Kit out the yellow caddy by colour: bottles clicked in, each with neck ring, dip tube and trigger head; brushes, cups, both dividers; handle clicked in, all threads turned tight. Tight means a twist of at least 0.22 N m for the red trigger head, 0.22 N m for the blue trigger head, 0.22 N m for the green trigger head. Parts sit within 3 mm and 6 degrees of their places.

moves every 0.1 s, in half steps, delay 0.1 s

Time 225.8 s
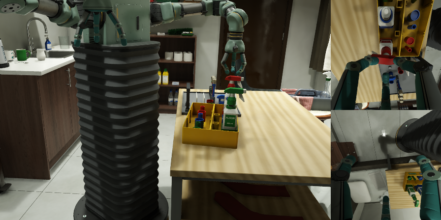C519 R446526493500600500565500576142t500418647i571541647m429541647e382492480 L580569600500600500405500469039t500527646i523487647m475485646e570494668

L499500502t500495500i495503500m504503500
Lt500495500i495503500m504503500
L497500501t500495500i495503500m504503500
L497500501t500495500i495503500m504502500
Lt500495500i495503500m504502500
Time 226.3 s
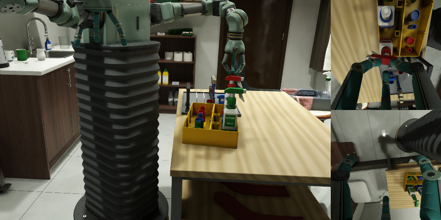C519 R446526493500600500565500576142t500418647i571541647m429541647e382492480 L580570600500600500405500468024t500519646i516491647m481489646e570494669

L499500502t500495500i495503499m504502500
L499500502t500495500i495503499m504502500
Lt500495500i495503500m504502500
L499500502t500495500i496502500m504503500
L499500502t500495500i496502500m504503500
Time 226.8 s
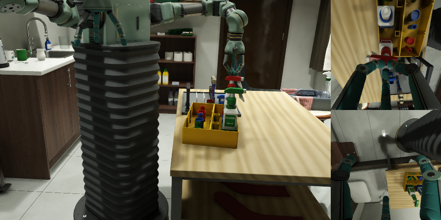C519 R446526493500600500565500576142t500418647i571541647m429541647e382492480 L580570600500600500405500469009t500512647i509495647m486492647e570494668

L499502502t500495500i495503500m504503500
L498504504t500495500m505502500
L498508504m505502500
L496518503m505503500
L497526501i496503498m502501499
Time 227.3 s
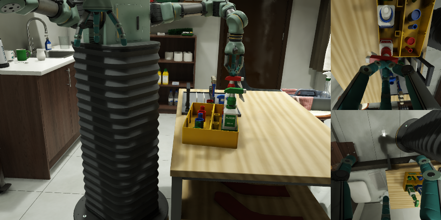C519 R446526493500600500565500576142t500418647i571541647m429541647e382492480 L581571600500600500405500469000t500507648i506496648m492495647e570495668

L498538504t500492496i490506494m508505495
L500546504t500487493i484510489m514508490
L499546506t500485492i482512487m518510488
Lm517510489
hold
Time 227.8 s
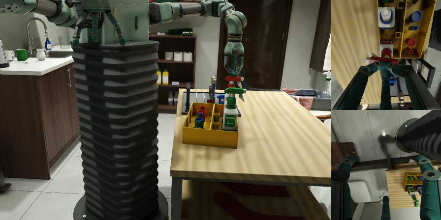C519 R445526493500600500565500576142t500418647i571541647m429541647e382492480 L580572600502600499405501469000t500504646i504494647m493496646e570496668

hold
hold
L501530510
L501518510
L500506509e500494496
L500492509t500487493m516509490
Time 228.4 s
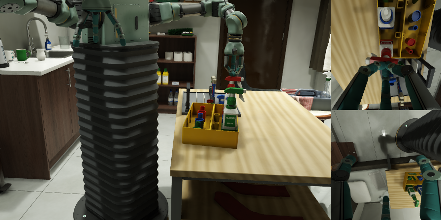C519 R446526493500600500565500576142t500418647i571541647m429541647e382492480 L580572600501600499405500469000t500505646i504495647m493496646e570496667

L499466511500496500500t500497496i493507493m507504494
L499442515500490500500t500514500i510496499m491495499
L497440530500474500500t500524500i522489500m480488501
L497464548500454500500t500525501i523488501m480488502
L499506568500434500500
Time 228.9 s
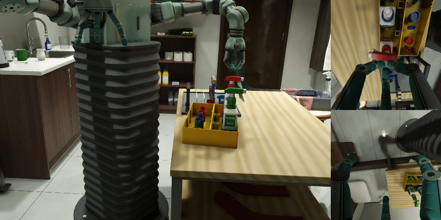C519 R447526493500600500565500576142t500418647i571541647m429541647e382491480 L581565602500600500407500463016t500518646i512492646m486492645e569492670

L503538582500418500500t500506500
L506562590500408500500
L506572594500404500500
L505576596500402500500
L504574598500402500500
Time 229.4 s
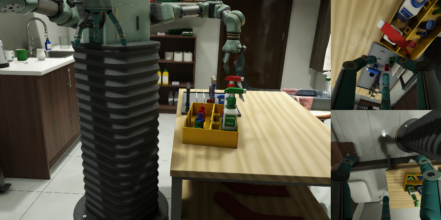C519 R446526493500600500565500576142t500418647i571541647m429541647e382491480 L581572618500600500443500418049t500533647i529484647m472484647e564499686

L504574598500402500500
L502572597500402500500
L503574595500402500500
L503574595500402500500
L504572593500404500500
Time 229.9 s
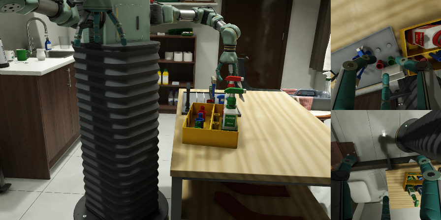C519 R446526493500600500565500576142t500418647i571541647m429541647e382491480 L582589639500600500513500401050t500533647i529484647m472484647e556507701

L503570591501408498500
L503560582501416498500
L501552569501428498500
L501538553500444500500
L500528538500460500500
